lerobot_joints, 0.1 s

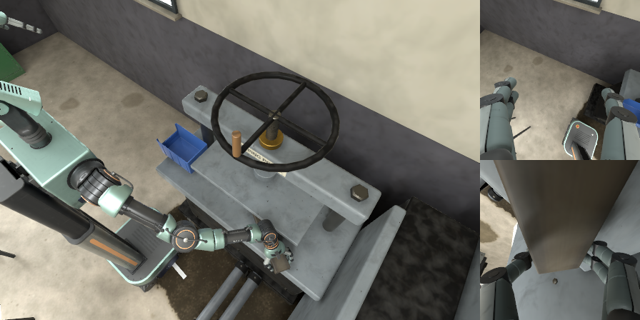R joints 14 58 43 30 -65 -1, 342 -833 26, -8 -47 -88, 88 -44 15, 66, tips 0 -45 145, 12 39 147, -12 38 147. L joints 52 126 113 -67 97 -55, 303 483 637, 56 29 -77, 41 -91 -4, 126, tips 0 75 145, 12 -74 147, -12 -74 147. Torso joints 786. Camera 66 -825 1247, 41 33 -85, 62 -78 0
{"right_j1.pos": 13.9, "right_j2.pos": 57.8, "right_j3.pos": 43.1, "right_j4.pos": 29.6, "right_j5.pos": -65.3, "right_j6.pos": -1.4, "right_grip.pos": 52, "right_thumb_x.pos": 0.0, "right_thumb_y.pos": -44.7, "right_thumb_z.pos": 145.4, "right_index_x.pos": 11.5, "right_index_y.pos": 38.7, "right_index_z.pos": 146.6, "right_middle_x.pos": -11.5, "right_middle_y.pos": 38.1, "right_middle_z.pos": 146.6, "left_j1.pos": 52.3, "left_j2.pos": 126.2, "left_j3.pos": 113.3, "left_j4.pos": -66.7, "left_j5.pos": 96.9, "left_j6.pos": -54.6, "left_grip.pos": 100, "left_thumb_x.pos": 0.0, "left_thumb_y.pos": 75.2, "left_thumb_z.pos": 145.4, "left_index_x.pos": 11.5, "left_index_y.pos": -74.1, "left_index_z.pos": 146.5, "left_middle_x.pos": -11.5, "left_middle_y.pos": -74.1, "left_middle_z.pos": 146.5, "t1.pos": 785.6}

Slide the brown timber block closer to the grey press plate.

{"right_j1.pos": 2.2, "right_j2.pos": 60.7, "right_j3.pos": 57.3, "right_j4.pos": 34.5, "right_j5.pos": -71.2, "right_j6.pos": 13.0, "right_grip.pos": 41, "right_thumb_x.pos": 0.0, "right_thumb_y.pos": -29.2, "right_thumb_z.pos": 143.9, "right_index_x.pos": 11.5, "right_index_y.pos": 25.7, "right_index_z.pos": 144.9, "right_middle_x.pos": -11.5, "right_middle_y.pos": 24.4, "right_middle_z.pos": 144.4, "left_j1.pos": 52.2, "left_j2.pos": 126.0, "left_j3.pos": 113.3, "left_j4.pos": -67.0, "left_j5.pos": 97.0, "left_j6.pos": -54.6, "left_grip.pos": 100, "left_thumb_x.pos": 0.0, "left_thumb_y.pos": 75.2, "left_thumb_z.pos": 145.4, "left_index_x.pos": 11.5, "left_index_y.pos": -74.1, "left_index_z.pos": 146.5, "left_middle_x.pos": -11.5, "left_middle_y.pos": -74.1, "left_middle_z.pos": 146.5, "t1.pos": 785.7}
